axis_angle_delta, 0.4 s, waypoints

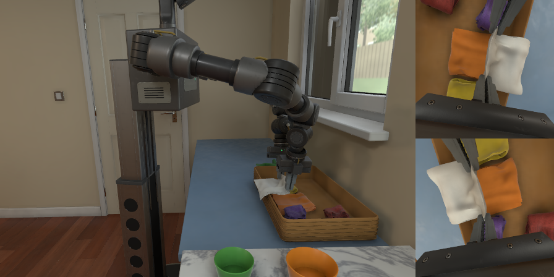R 517 -89 907, -10 16 -98, 98 17 -7, 4. L 498 19 906, -2 -28 -96, -98 -17 7, 3. Base. Camera 370 -1012 1299, -16 96 -22, 99 16 -2

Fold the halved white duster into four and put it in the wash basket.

right position: 3.8 0.6 -2.8; rotation: -0.06 1.00 -0.03 1.6; gripper: 0.6
left position: 3.9 0.6 -2.7; rotation: -0.08 1.00 -0.06 1.8; gripper: 0.0
base: 0.0 0.0 0.0
